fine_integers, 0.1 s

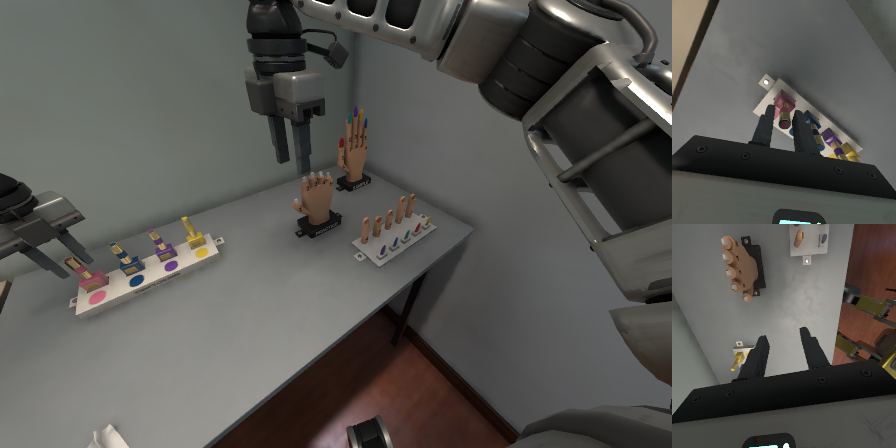R 470 -50 248, 0 0 -100, -87 -50 0, 44. L 504 365 85, 0 0 -100, 75 -66 0, 25. Base. Head -16 41. Camera 121 -23 405, 73 -21 -65, -27 -96 0
46962,-4998,24750,-27192,15681,-1,4376,50379,36534,8455,28626,12913,6,2523,0,0,0,-2782,7094

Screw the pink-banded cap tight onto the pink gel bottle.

46967,-5003,24757,-27190,15681,0,4376,50358,36434,8463,24494,19660,24,2523,-3,-1,0,-2765,7095
